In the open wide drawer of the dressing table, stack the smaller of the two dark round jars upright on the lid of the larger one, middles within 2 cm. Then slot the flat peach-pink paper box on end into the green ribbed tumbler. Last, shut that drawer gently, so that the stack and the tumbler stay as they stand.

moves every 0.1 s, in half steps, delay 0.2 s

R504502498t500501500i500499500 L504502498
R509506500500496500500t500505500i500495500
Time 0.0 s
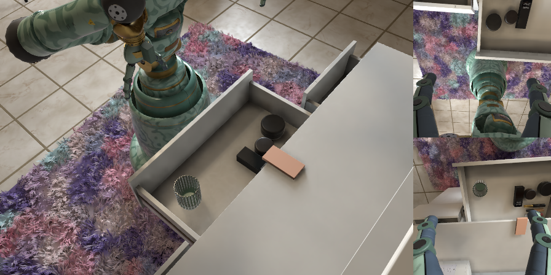C554 R459626374500600499567501575083t500451596i500549597e409611386 L527623435501600500433501425083t500550596i500451597e533597492

R517516503500492500500
R529532508501484502500t500505500i500496500 L505502497
R545550514501472502500t500504500i500496500
R553564516500466500500t500509502i500485502
R558568518502464499500t500501500i500498500
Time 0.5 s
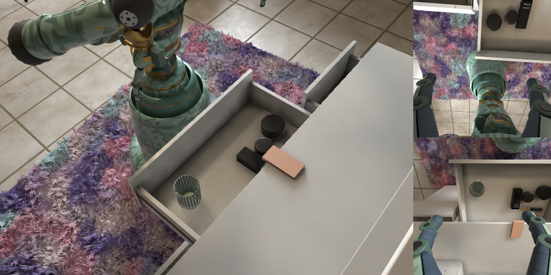C554 R463631376499600499559501580076t500456597i500544597e410612385 L527623435501600500433501425083t500550596i500451597e533597492

R559570520502462499500t500510501i500483501e506508495
R559572520500460500500t500497499i500506499e509504496
R556570519500462500500
R558570518500462500500
R558572518500462500500
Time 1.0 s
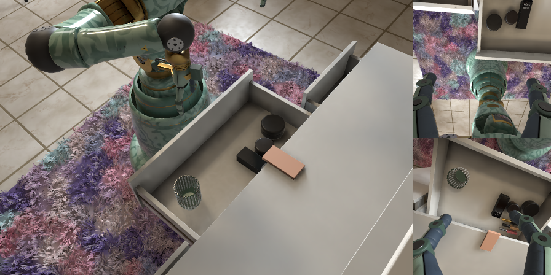C554 R479651382500600499525501597065t500461597i500537598e420615381 L527623435501600500433501425083t500550596i500451597e533597492

R559572520502462499500
R559572520502462499500i500500499e532508498
R558572518500462500500
R558572518500462500500
R558570518500462500500
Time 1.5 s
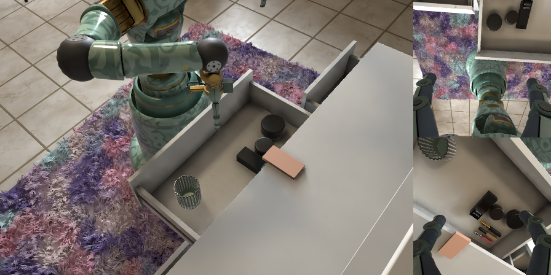C554 R492668387500600499493501600072t500458597i500541597e432619380 L527623435501600500433501425083t500550596i500451597e533597492

R558572518500462500500
R558572518500462500500e544514507
R558572518500462500500
R558572518501462502500
R558572518500464500500
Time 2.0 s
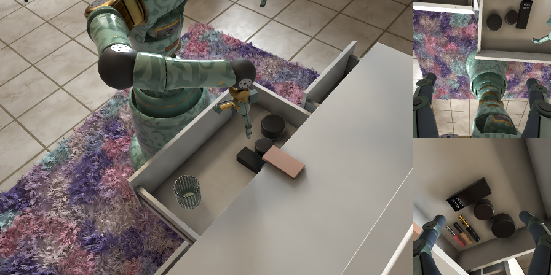C554 R508689393500600500455501589072t500458597i500541597e452629381 L527623435501600500433501425083t500550596i500451597e533597492

R557570516500464500500 L503500496
R552562515500468500500
R544552512500474500500
R533540508500480500500
R521528503500488500500
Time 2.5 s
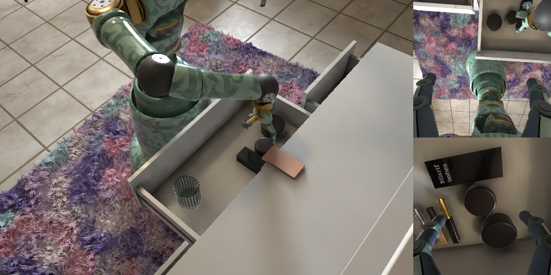C554 R521705398500600500430500571072t500458597i500541597e466641387 L527623435501600500433501425083t500550596i500451597e533597492

R513516500500494500500
hold
R507504496
hold
hold
hold
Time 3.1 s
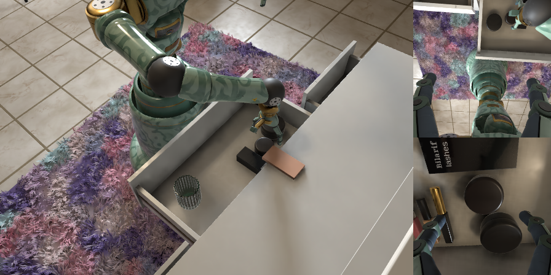C554 R524709399500600500426500567072t500458597i500541597e469644389 L527623435501600500433501425083t500550596i500451597e533597492

hold
R506506495
R508506494
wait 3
R505512496
R503522496
R501536497e492492493
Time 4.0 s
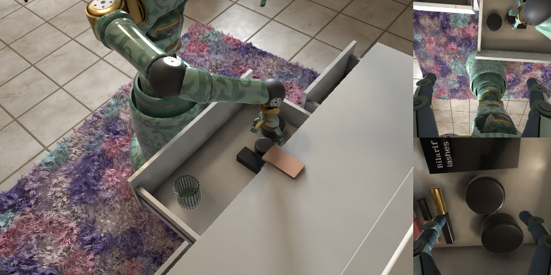C554 R524709399500600500426500567072t500458597i500541597e469644389 L527623435501600500433501425083t500550596i500451597e533597492

R498546496498500501500
R501548497
R503546496t500505500i500494500
R505540496
R506532495
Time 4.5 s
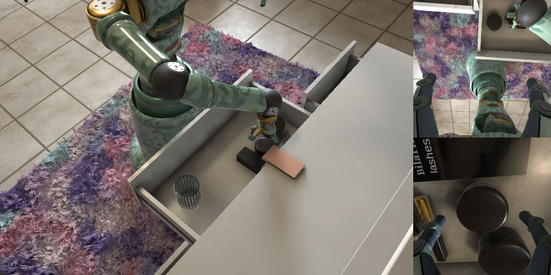C554 R523719399500600499426501567071t500458597i500541597e470649390 L527623435501600500433501425083t500550596i500451597e533597492

R507524496t500502500i500495500
R507516496t500502500i500495500
Ri500494500
Rt500503499i500495500
Rt500503500i500495500
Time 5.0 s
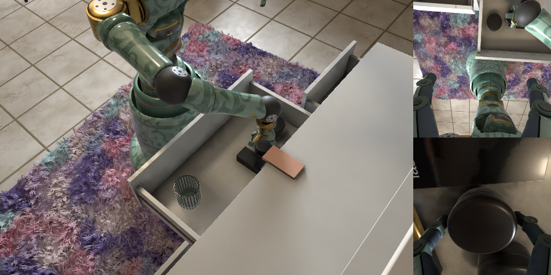C554 R523724399500600499426501567057t500464597i500532597e471653391 L527623435501600500433501425083t500550596i500451597e533597492

Rt500502500i500498500
Rt500506500i500489499
R506496495t500513500i500480497
R505484496t500519498i500473493
R505464497
R508450498t500520497i500472492e484444481
R511450508e489442487
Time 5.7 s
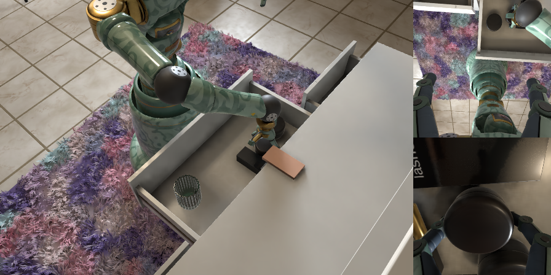C554 R522722399500600499426500567051t500466596i500528597e470652391 L527623435501600500433501425083t500550596i500451597e533597492

R515460522
R524478540
R531494554
R532504560
R530506557
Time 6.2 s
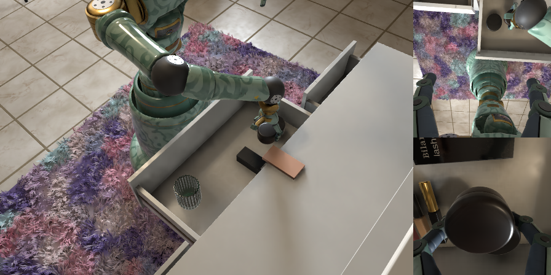C554 R525711404500600499426501567050t500467596i500528597e471645391 L527623435501600500433501425083t500550596i500451597e533597492

R524506540
R518506522e509478509
R512504510
hold
hold
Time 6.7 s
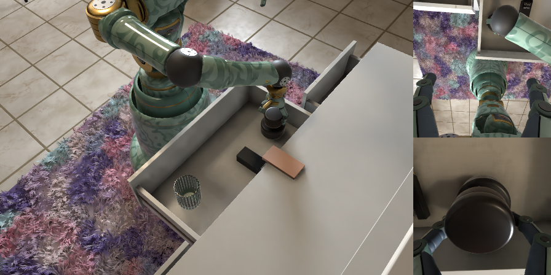C554 R531711417500600499426501567050t500467596i500528597e479645398 L527623435501600500433501425083t500550596i500451597e533597492

hold
R505506497
R505508497
R504512498
R504514498
R504516498
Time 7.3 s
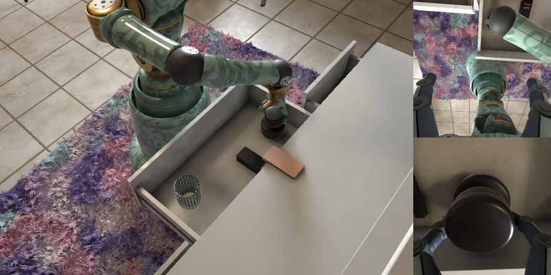C554 R530712417500600499426501567050t500467596i500528597e479646398 L527623435501600500433501425083t500550596i500451597e533597492

R504516498t500515499i500478495
R504512500t500505500i500492499
R505508497t500499500i500501500
R505506497t500497500i500503500
Rt500495500i500505500
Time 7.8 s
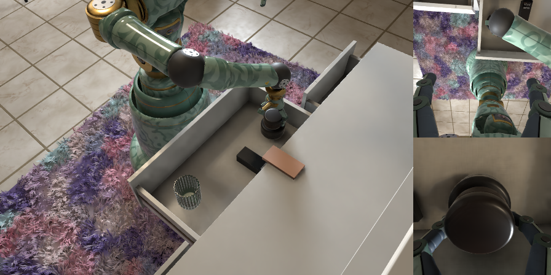C554 R530714418500600499426501567052t500467596i500529596e479647398 L527623435501600500433501425083t500550596i500451597e533597492

Rt500491500i500511500
Rt500495500i500508500
Rt500499500
hold
hold
hold
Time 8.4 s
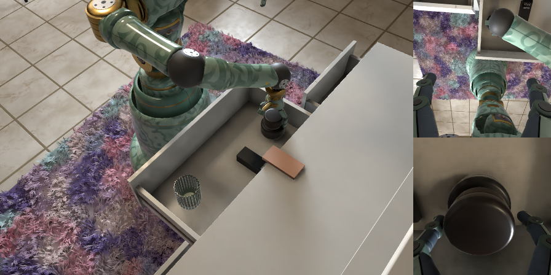C554 R530715418500600499426501567068t500460596i500539597e479647398 L527623435501600500433501425083t500550596i500451597e533597492

R505502497
R505494497
R505484497497500499500
R505468497494502496500
R505456496491504495500t500506500i500494500
R501458488485506492500t500512500i500487500
R497466481477508489500e488432493
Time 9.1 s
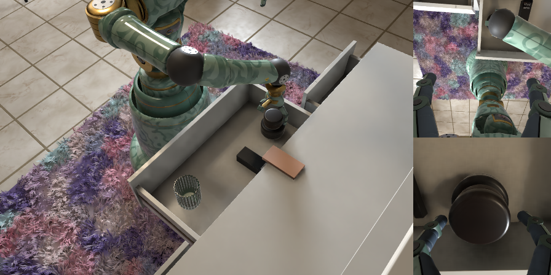C554 R530710418501600497426503567068t500460596i500539597e478644397 L527623435501600500433501425083t500550596i500451597e533597492

R496474478473510486500t500507500i500488500
R494480474471512485500t500504500i500488500
R492482470470512484500t500503500i500490500
R494482470468512485500t500505500i500495500
R494484470468512485500t500509500i500496500
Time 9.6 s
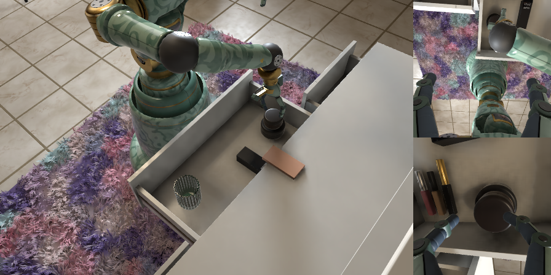C554 R528701413511596475433525570040t500472596i500524597e476633396 L527623435501600500433501425083t500550596i500451597e533597492

R493484472470512484500t500503500i500494499
R493484472470512484500t500508498i500485496
R494484470468512485500t500503499i500496499
R494484470468512485500t500510498i500491497e495478503
R492486470468512485500t500500501i500508502e496488500
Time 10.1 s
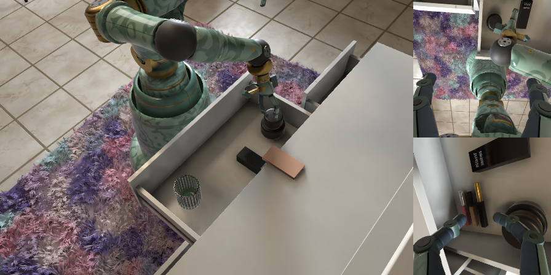C554 R525695405520582447447555565022t500480596i500513596e476626398 L527623435501600500433501425083t500550596i500451597e533597492

R495490471470512484500e498492501
R497494470470512484500e498504496
R498500468470512484500i500504501e502506499
R499504467468512485500e510506506
R499506467468514485500e513508514
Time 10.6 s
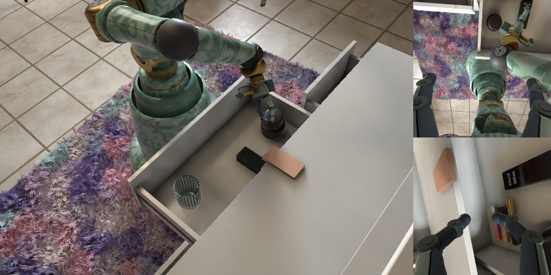C554 R523690396524557421465581548022t500483596i500516597e477629398 L527623435501600500433501425083t500550596i500451597e533597492

R499508467471514485500e512510512
R501510466471512485500e513510514
R501510466468512485500
R500510469470512484500
R501510470473510486500
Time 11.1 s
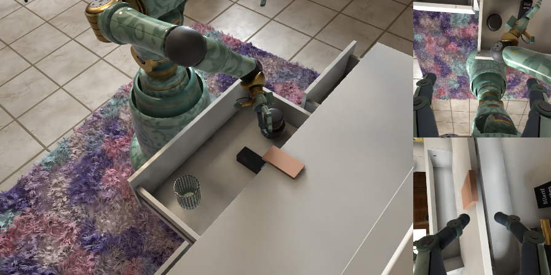C554 R522690388520531407480594528023t500483596i500517597e480634400 L527623435501600500433501425083t500550596i500451597e533597492

R502508477479508490500
R503506483486506494500
R502506490
hold
hold
